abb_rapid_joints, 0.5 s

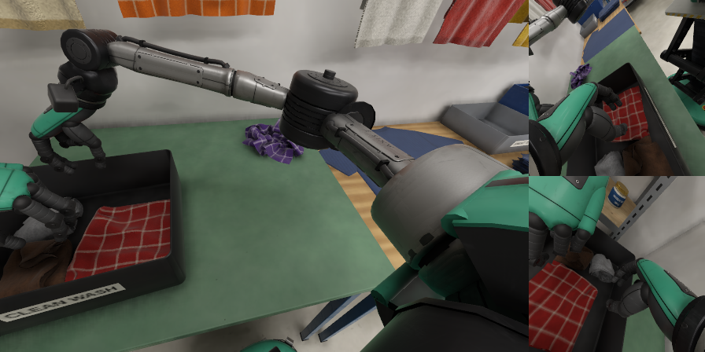R joints 93 16 -78 72 94 -64 -18, 559 81 1021, 1 -1 -100, 32 95 0, 36, tips 15 22 125, 24 72 126, 7 72 126, -10 40 66, -22 39 60. L joints 88 61 -73 110 117 -75 -50, 417 139 1019, 0 0 -100, 12 99 0, 35, tips 15 -22 124, 24 -72 126, 6 -72 125, -10 -40 66, -21 -39 59. Torso joints 256. Base. Head -31 39. Camera 121 -44 1313, 59 -41 -70, -52 -85 6
T_ROB_R: MoveAbsJ [93.4,15.8,-78.3,72.1,94.0,-64.0,-17.7], vmax, fine, tool0;
T_ROB_R: g_MoveTo 35.6;
T_ROB_R: Set_thumb [14.8,21.7,124.7];
T_ROB_R: Set_index [23.9,72.2,126.0];
T_ROB_R: Set_middle [6.5,72.4,125.5];
T_ROB_R: Set_ring [-9.8,40.0,66.0];
T_ROB_R: Set_little [-21.5,39.2,59.7];
T_ROB_L: MoveAbsJ [87.7,61.2,-73.4,110.3,117.0,-75.0,-50.0], vmax, fine, tool0;
T_ROB_L: g_MoveTo 35.4;
T_ROB_L: Set_thumb [14.9,-21.6,124.3];
T_ROB_L: Set_index [23.8,-72.0,125.7];
T_ROB_L: Set_middle [6.3,-71.9,125.1];
T_ROB_L: Set_ring [-9.8,-40.5,66.0];
T_ROB_L: Set_little [-21.0,-39.1,59.5];
Set_torso [256.2];
Set_base [0.0,0.0,0.0];
Set_head [-31.4,38.9];

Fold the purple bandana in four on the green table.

T_ROB_R: MoveAbsJ [94.4,36.1,-78.9,92.0,91.4,-62.8,-4.7], vmax, fine, tool0;
T_ROB_R: g_MoveTo 35.7;
T_ROB_R: Set_thumb [15.0,21.6,124.7];
T_ROB_R: Set_index [23.8,72.3,126.0];
T_ROB_R: Set_middle [6.5,72.5,125.5];
T_ROB_R: Set_ring [-9.9,40.0,65.8];
T_ROB_R: Set_little [-21.5,39.4,59.3];
T_ROB_L: MoveAbsJ [91.0,56.3,-75.7,114.2,111.9,-69.0,-35.8], vmax, fine, tool0;
T_ROB_L: Set_thumb [15.0,-21.4,124.3];
T_ROB_L: Set_index [23.8,-71.8,125.7];
T_ROB_L: Set_middle [6.2,-72.0,125.1];
T_ROB_L: Set_ring [-9.8,-40.6,65.8];
T_ROB_L: Set_little [-21.6,-38.8,59.6];
